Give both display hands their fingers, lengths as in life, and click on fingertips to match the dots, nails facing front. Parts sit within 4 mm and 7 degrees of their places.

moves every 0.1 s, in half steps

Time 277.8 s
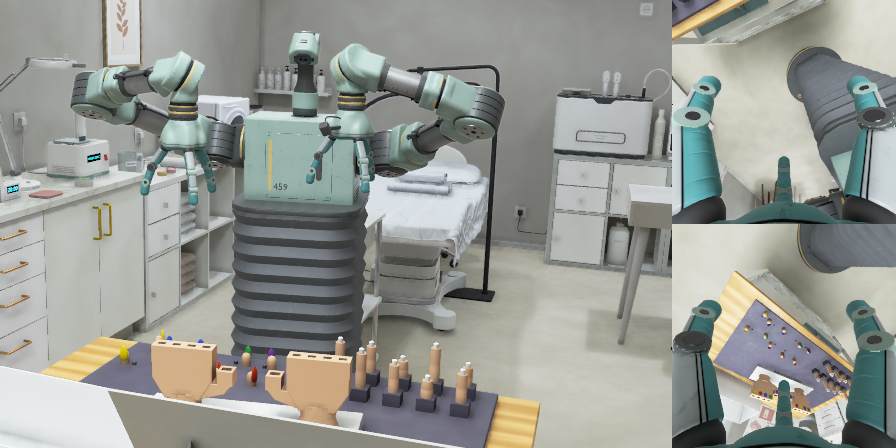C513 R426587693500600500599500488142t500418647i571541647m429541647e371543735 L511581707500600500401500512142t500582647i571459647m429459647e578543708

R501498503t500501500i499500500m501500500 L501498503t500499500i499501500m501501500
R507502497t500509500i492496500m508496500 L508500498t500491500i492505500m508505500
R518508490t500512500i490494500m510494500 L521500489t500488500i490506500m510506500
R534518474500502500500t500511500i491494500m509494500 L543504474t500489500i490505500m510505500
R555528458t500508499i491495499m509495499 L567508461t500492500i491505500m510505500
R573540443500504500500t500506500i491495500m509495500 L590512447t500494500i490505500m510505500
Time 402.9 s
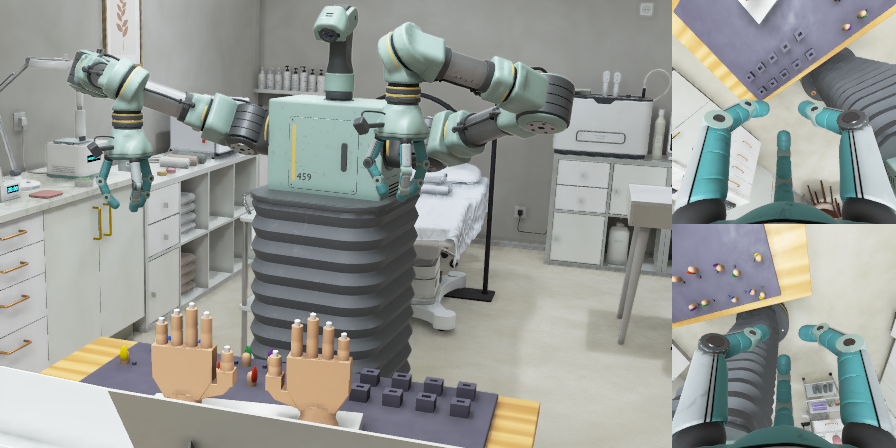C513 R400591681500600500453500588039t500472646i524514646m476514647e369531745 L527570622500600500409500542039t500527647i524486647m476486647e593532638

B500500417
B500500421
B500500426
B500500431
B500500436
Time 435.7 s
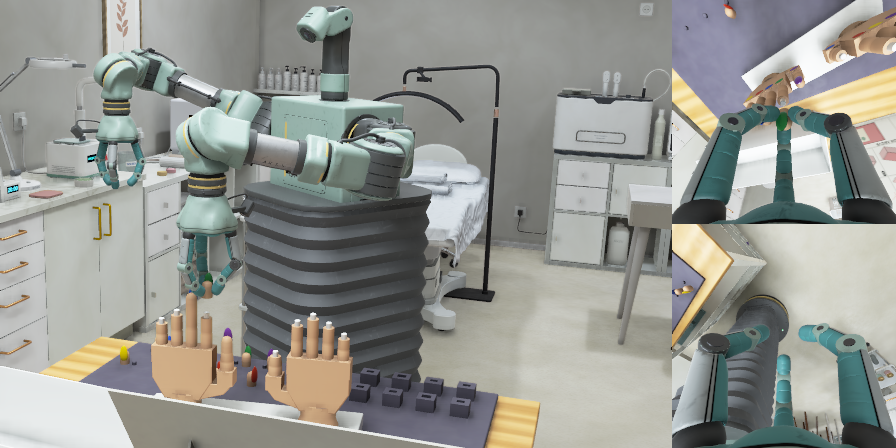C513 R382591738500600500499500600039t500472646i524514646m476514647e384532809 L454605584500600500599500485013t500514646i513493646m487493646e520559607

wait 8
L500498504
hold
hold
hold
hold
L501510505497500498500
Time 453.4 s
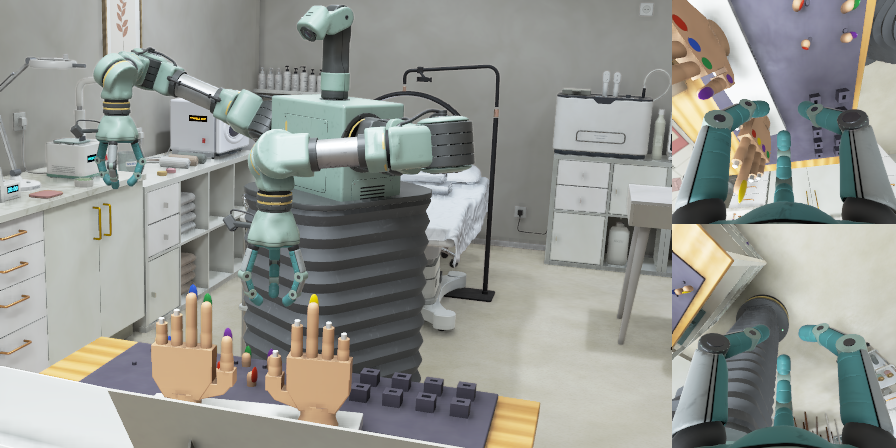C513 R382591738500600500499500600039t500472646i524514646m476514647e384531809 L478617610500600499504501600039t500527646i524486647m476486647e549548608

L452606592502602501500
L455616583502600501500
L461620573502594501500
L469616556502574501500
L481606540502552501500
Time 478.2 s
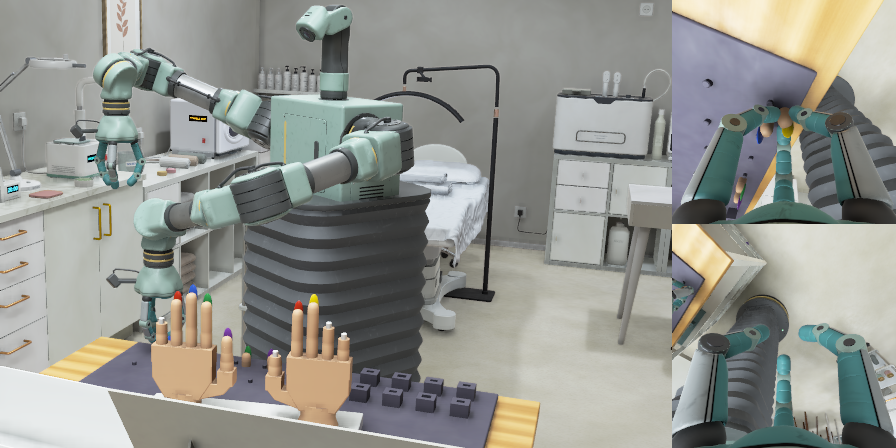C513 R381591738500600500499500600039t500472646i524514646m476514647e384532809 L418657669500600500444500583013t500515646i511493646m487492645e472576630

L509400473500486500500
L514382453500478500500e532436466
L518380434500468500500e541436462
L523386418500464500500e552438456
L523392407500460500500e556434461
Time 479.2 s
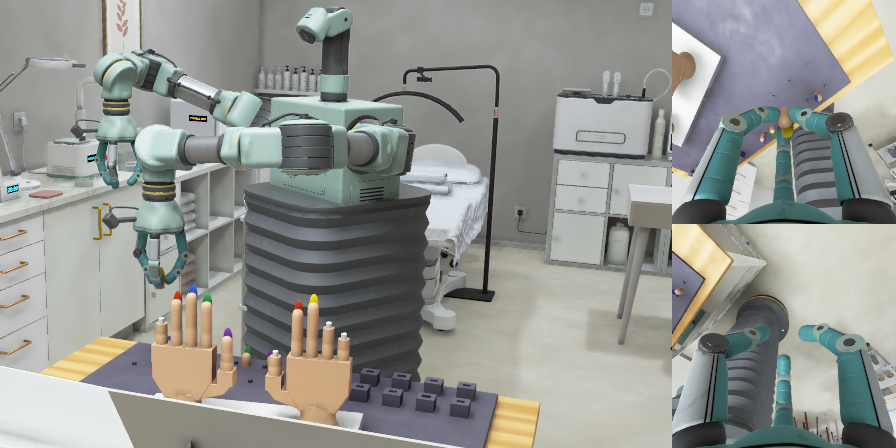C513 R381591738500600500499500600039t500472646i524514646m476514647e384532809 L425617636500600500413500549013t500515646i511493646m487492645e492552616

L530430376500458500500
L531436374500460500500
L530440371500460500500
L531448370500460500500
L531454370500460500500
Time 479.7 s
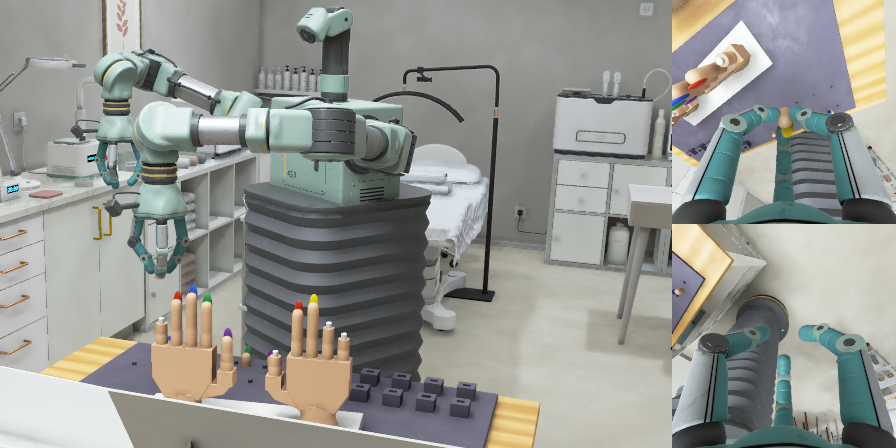C513 R381591738500600500499500600039t500472646i524514646m476514647e384532809 L430605610500600501402500522013t500515646i511493646m487492645e501545613

L531468370500464500500i481513487
L530482376498470499500
L526508401498480499500
L518530431t500483491i479513486m519511489
L512542465
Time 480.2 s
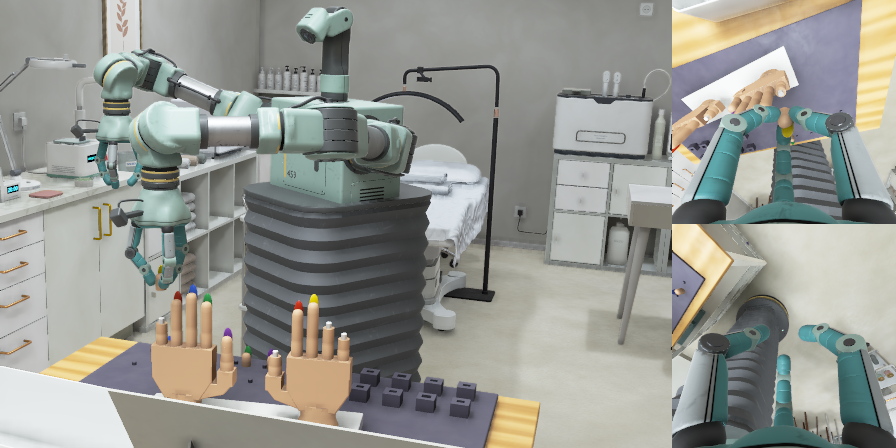C513 R382591738500600500499500600039t500472646i524514646m476514647e384532809 L435605589500600501400500505013t500515646i511494646m487492645e502545613

L506538485t500484492i481513487m517511490
L504522498
hold
hold
hold
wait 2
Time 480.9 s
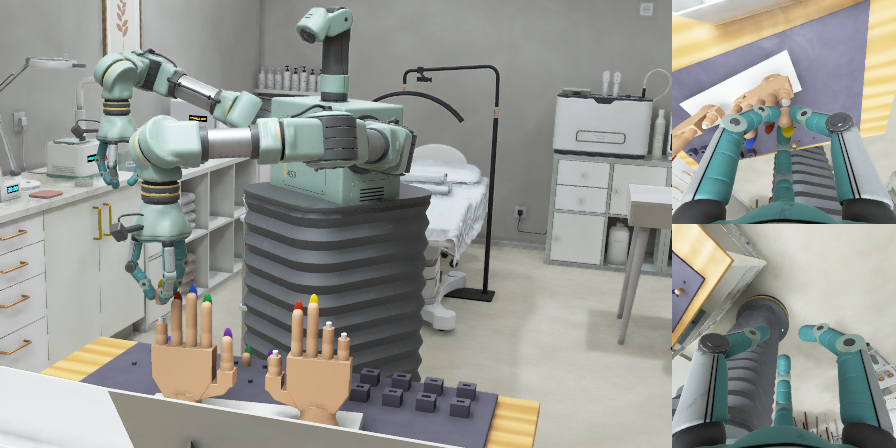C513 R382591738500600500499500600039t500472646i524514646m476514647e384532809 L435609587500600500400500505013t500515646i511494646m487492645e502548613

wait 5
L502498504
L501498505
hold
hold
hold
L503510502497496505500
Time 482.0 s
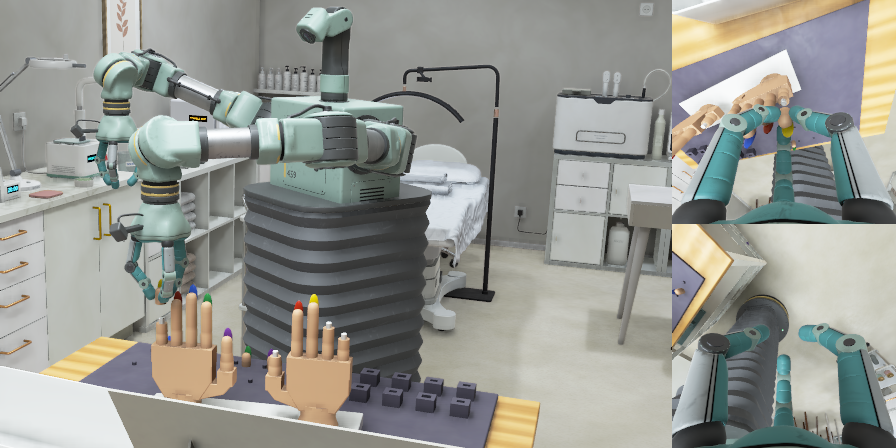C513 R382591738500600500499500600039t500472646i524514646m476514647e384532809 L435609588500600500400500505013t500515646i511494646m487492645e502548613

L503522502496492507500
L506530501493492508500
L506528501
L504524500
L503520502
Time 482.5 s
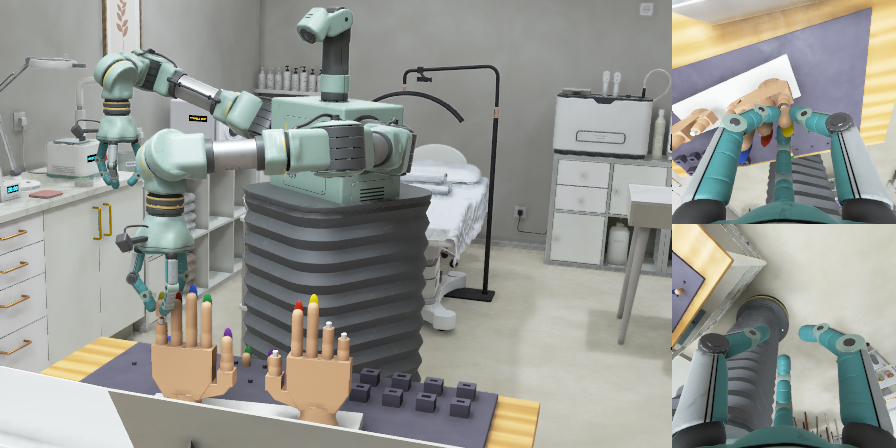C513 R382591738500600500499500600039t500472646i524514646m476514647e384532809 L435615588497600497400497501013t500515646i511494646m487492645e505551611

L502520501
L503520502
hold
Lt501482490i478514485m519512488
Lt501480488i476515482m522514485
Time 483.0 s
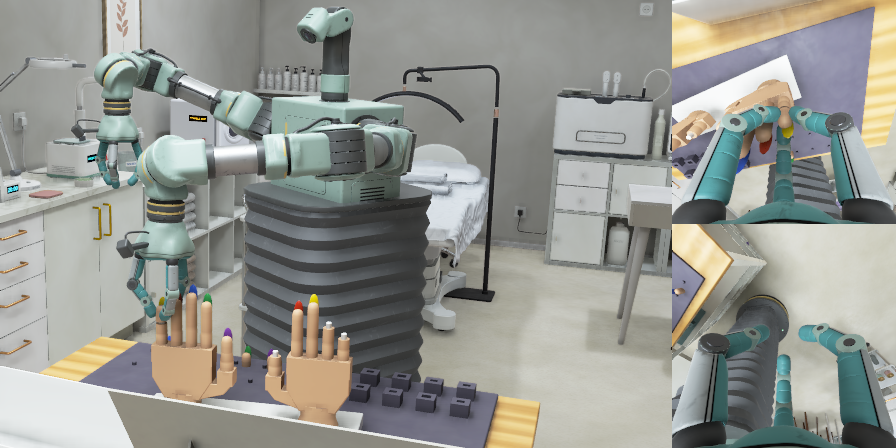C513 R382591738500600500499500600039t500472646i524514646m476514647e384532809 L435617588496600497400496501013t500515646i511494646m487492645e505553611

L502508501t501478486i473516479m524515483
hold
Lt501478487i474517479
L503510502
L503516502
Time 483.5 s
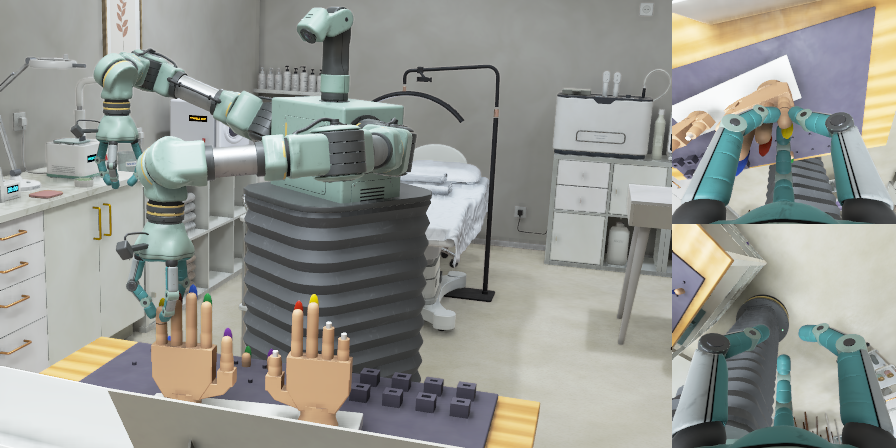C513 R382591738500600500499500600039t500472646i524514646m476514647e384532809 L435617588496600497400497501012t500514645i511493646m487492645e505553611

L504522500
L503526499
L504528500
Lt500479488i473516480m525515482
hold
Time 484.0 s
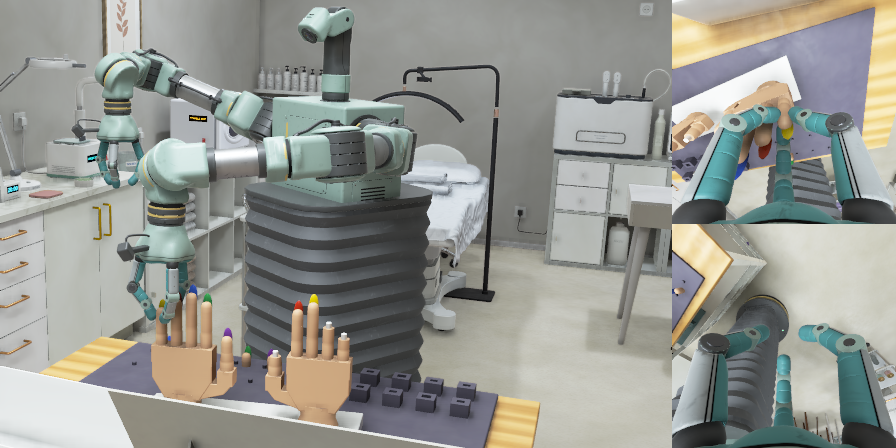C513 R382591739500600499499501600039t500472646i524514646m476514647e384532809 L435618588496600496400496501012t500514645i511494645m487492645e505554611

hold
L502514501t500489495i485509492m513508493
L501504503t500501500i500501500m501500500
L501498503t500502500i501500500m499500500
L502492504t500503500i502499500m498499500
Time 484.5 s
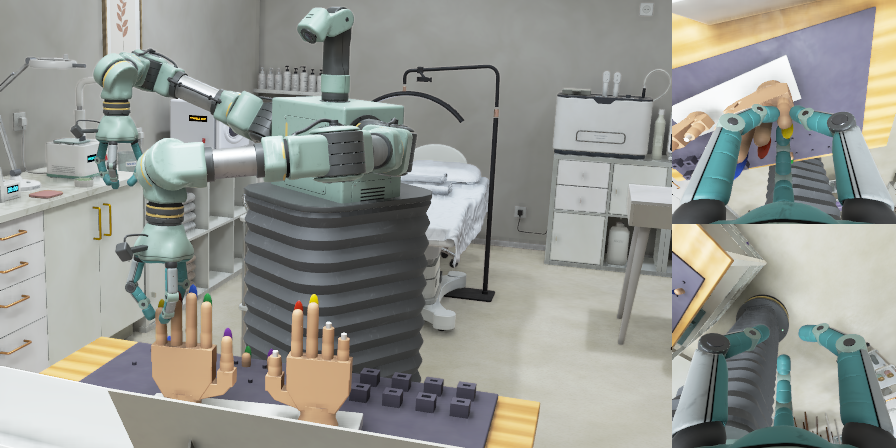C513 R381591738500600500499500600039t500472646i524514646m476514647e384532809 L435618588497600497400497501016t500517646i512493645m486491645e504553611

L502468504t500503500i503499500m497499500
L504440505503506499500t500508500i509495500m493496500
L502402513502522497500t500509501i511494501m491495501
L501380526502542497500m494497501
L494378552500570496500i505497501m496499501
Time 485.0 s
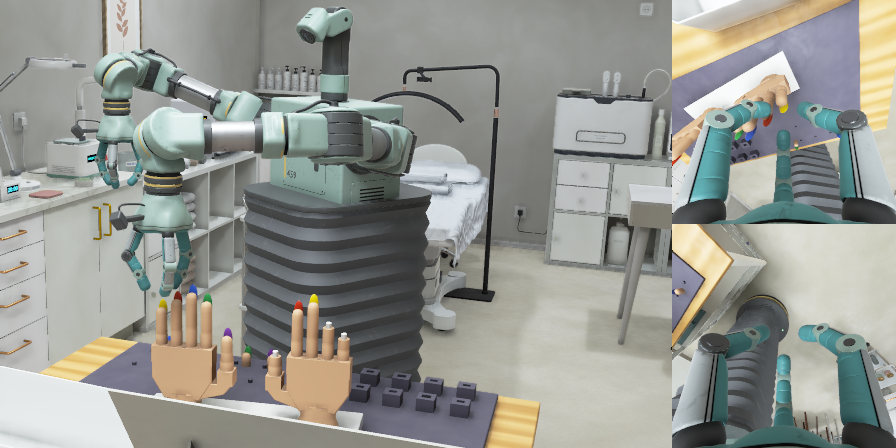C513 R382591738500600500499500600039t500472646i524514646m476514647e384532809 L435603590498600498401498515037t500526646i523487646m477486646e504546612

L490398580500592496500
L485440607500606496500t500501500
L485484624502612497500
L483526630502612497500
L483552627501614498500
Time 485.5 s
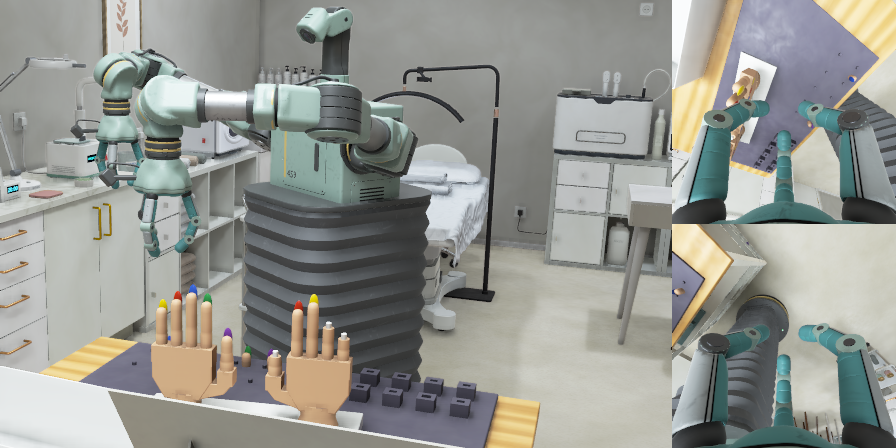C513 R381591738500600500499500600039t500472646i524514646m476514647e384532809 L431596611500600499436500577039t500527647i524486647m476487646e503537615

L483570623501614498500
L485580619501614498500
L485586615501614498500
L486592610502614501500
L487594604502612501500
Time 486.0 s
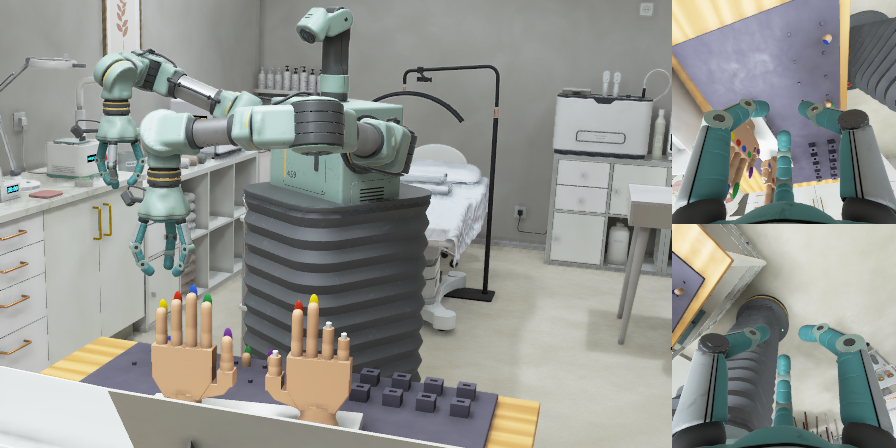C513 R381591738500600500499500600039t500472646i524514646m476514647e384532809 L428613635500600499511501599039t500527647i524486647m476487646e496543616

L488598602502612501500
L487600600500612500500
L488604598500612500500
L489606593500606500500e436566529
L490606587502594501500
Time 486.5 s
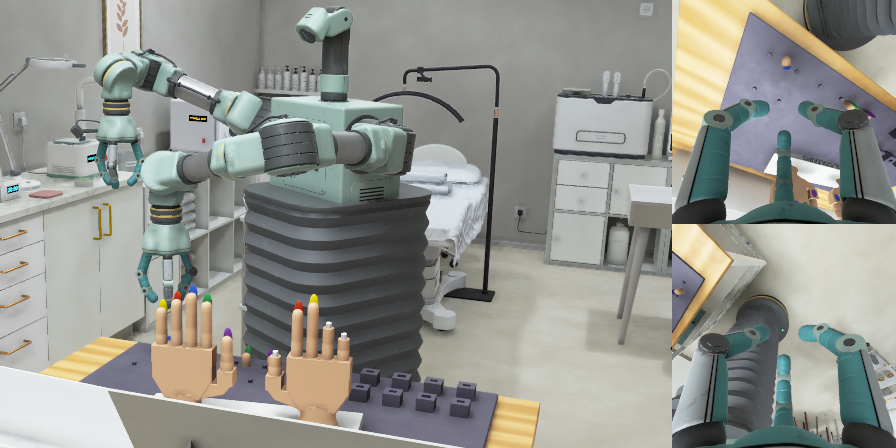C513 R381591738500600500499500600039t500472646i524514646m476514647e384532809 L425634654500600499577500563039t500527647i524486647m476487646e484552620

L493596575502568501500
L495586560502544501500
L499566537
L500546519
L501524505
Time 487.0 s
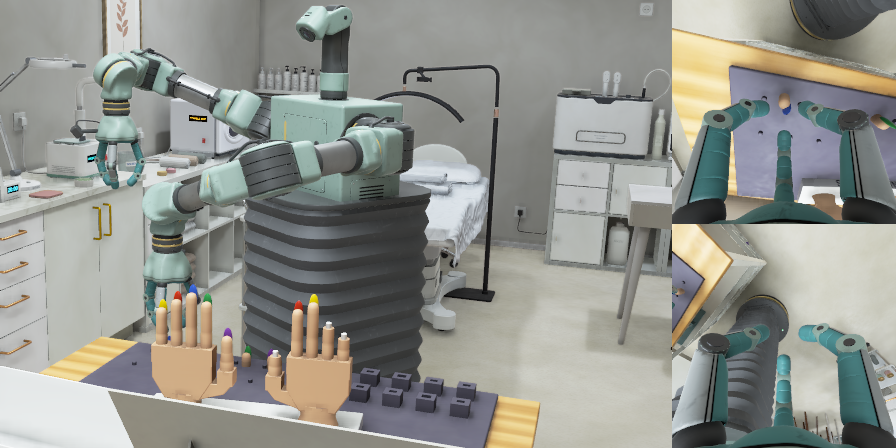C513 R381591738500600500499500600039t500472646i524514646m476514647e384532809 L423649664500600500591500541039t500527647i524486647m476487646e477563625

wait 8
L504498498
hold
L504498498
hold
hold
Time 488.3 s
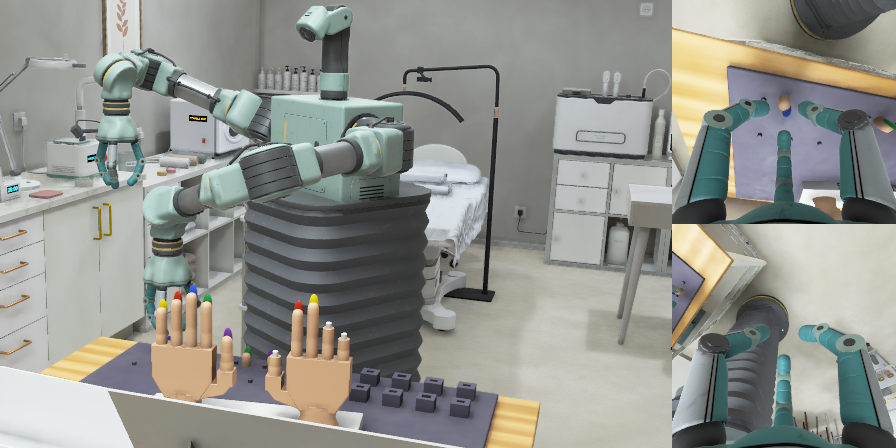C513 R381591738500600500499500600039t500472646i524514646m476514647e384532809 L423650664500600500591500542039t500527647i524486647m476487646e477565625

L504512498500502500500t500495500i496502500m504502500
L504528498500504500500
L504542498500506500500t500495500i496502500
L503546499500506500500t500495500i496502500m504502500
L504538500t500495500i496502500m504502500
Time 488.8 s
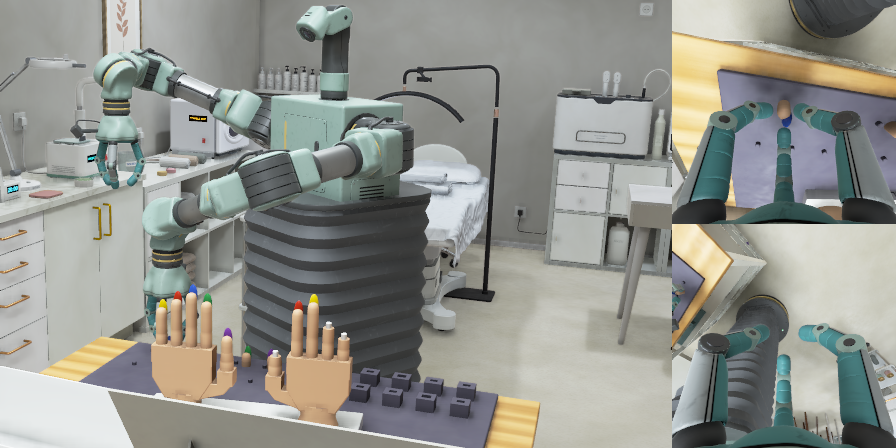C513 R381591738500600500499500600039t500472646i524514646m476514647e384532809 L423657663500600500592500539027t500520647i519489647m481489646e476568626

L503526502t500495500i496503500
L504514500t500495500i496503500m504502500
Lt500495500i496503500m504502500
L503500499t500495500i495502500m504502500
Lt500501500i499500500m504502500
Lt500496498i494504497m505503498
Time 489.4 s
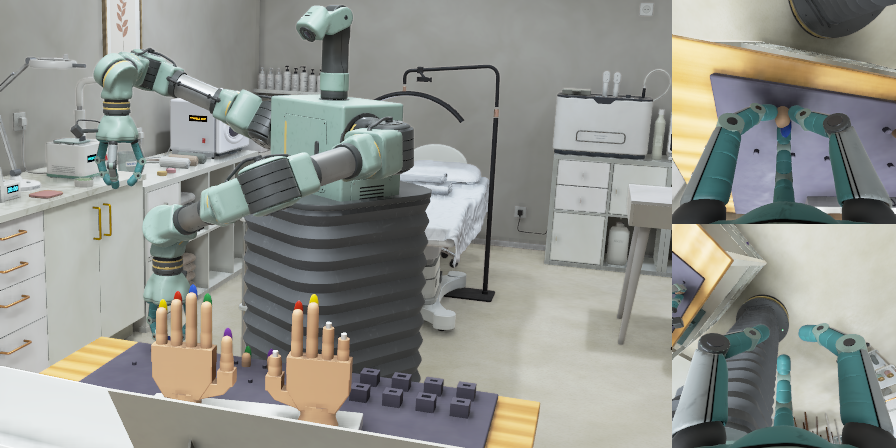C513 R381591738500600500499500600039t500472646i524514646m476514647e384532809 L424659663500600500592500539017t500515647i515491647m486492647e476571626

L503496499t500487493i483510490m516509491
L504482498t500479488i474515482m524514483
L509460493499496502500t500484491i479512486m519511487
L524432472499484502500i480512487
L540412449500464500500m518510488
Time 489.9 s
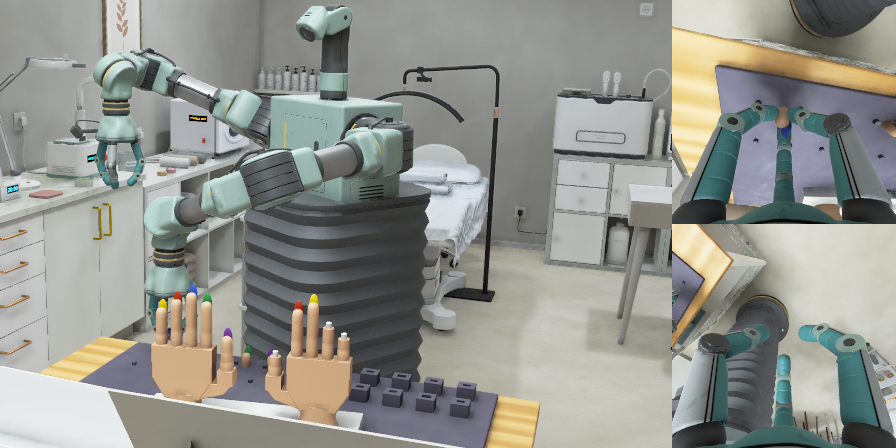C513 R381591738500600500499500600039t500472646i524514646m476514647e384532809 L425653661500600500591500542013t500513646i514492646m487493646e477567625

L558404423500436500500
L569406408500414500500
L576414399500398500500
L579420395500390500500
L581426392500386500500
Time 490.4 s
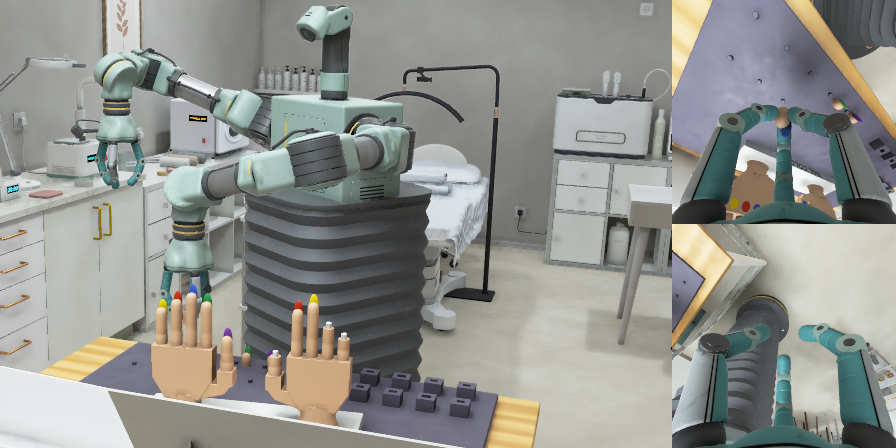C513 R382591738500600500499500600039t500472646i524514646m476514647e384532809 L438636642500600500549500587013t500513646i514492646m487493646e497557613

L581430392500386500500
L582434390500386500500
L583436389500386500500
L584440387500386500500
L584442387500386500500
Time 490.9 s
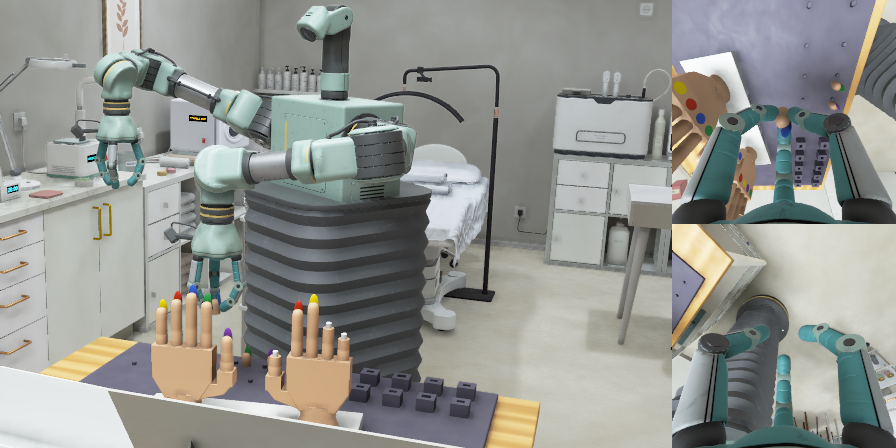C513 R382591738500600500499500600039t500472646i524514646m476514647e384532809 L454623620499600500471500596013t500513646i514492646m487493646e521552607

L585446385501386498500
L585448385500386500500
L586452383500386500500
L586456383500388500500
L585466385500400500500
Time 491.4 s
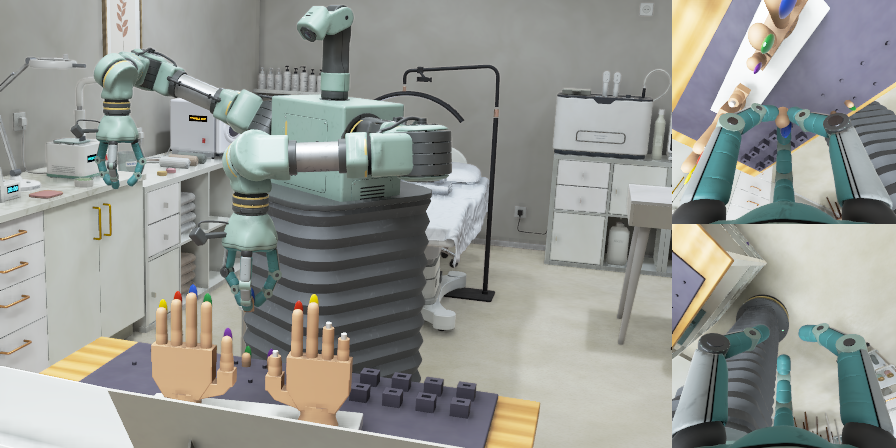C513 R382591738500600500499500600039t500472646i524514646m476514647e384532809 L471614596499600500411499547013t500513646i514492646m487493646e540551607

L582480390500418500500
L567504412498444499500
L550526436498468499500
L528538465
L514536485
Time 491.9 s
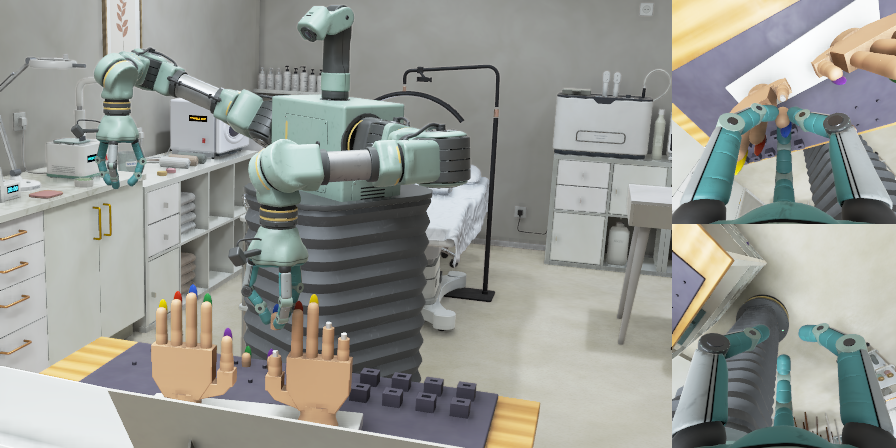C513 R382591738500600500499500600039t500472646i524514646m476514647e384532809 L482616580500600500401500516013t500513646i514492646m487493646e548553608

L504522498
L501510503
hold
hold
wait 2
Lt500485492i480513486
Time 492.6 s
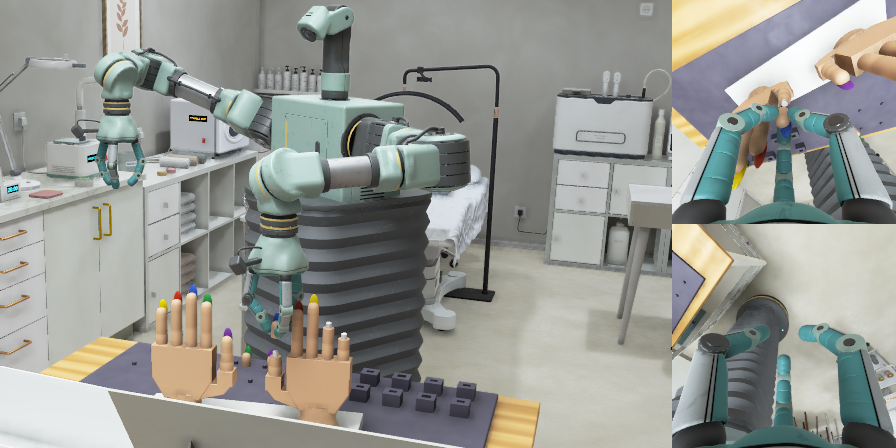C513 R382591738500600500499500600039t500472646i524514646m476514647e384532809 L482619580500600500401500516013t500513646i514492646m487493646e548555607

hold
hold
hold
hold
L500496504
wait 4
L500510504499498502500
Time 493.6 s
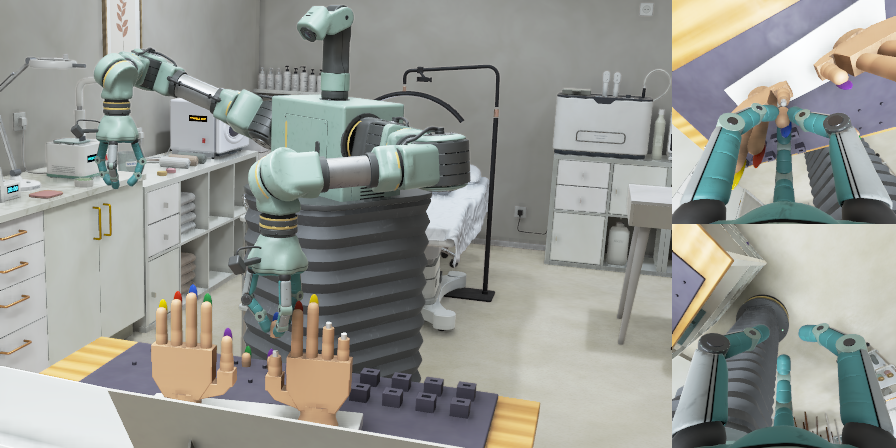C513 R382591738500600500499500600039t500472646i524514646m476514647e384532809 L482619580500600500401500516013t500513646i514493646m487493646e548555607

L499522506496498502500
L499530506
L500528504
L501522503
L501520503
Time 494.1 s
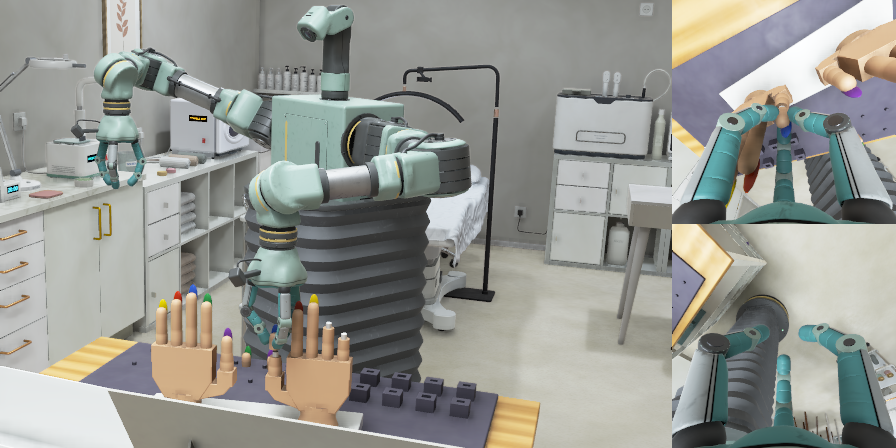C513 R382591738500600500499500600039t500472646i524514646m476514647e384532809 L481624581499600498401499515013t500513646i514493646m487493646e548557607

L501518503
L502518504
L502514504t500484492i479514486m519510488
L503514502t500482490i476515484m522511486
Lt500480488i474516481m524513484
